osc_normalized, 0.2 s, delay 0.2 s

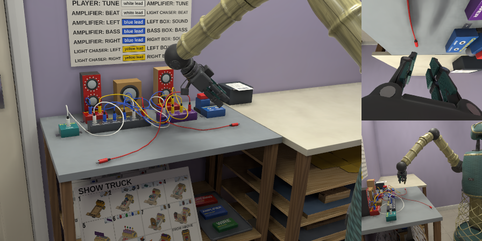R 740 -458 112, -42 -60 -68, 68 -70 20, 34. Base. Camera 131 739 503, 51 -79 -34, -83 -55 3

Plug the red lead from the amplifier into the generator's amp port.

[-0.044, -0.010, -0.074, -0.033, 0.177, 0.127, 0.39, 0.000, 0.000, 0.000]
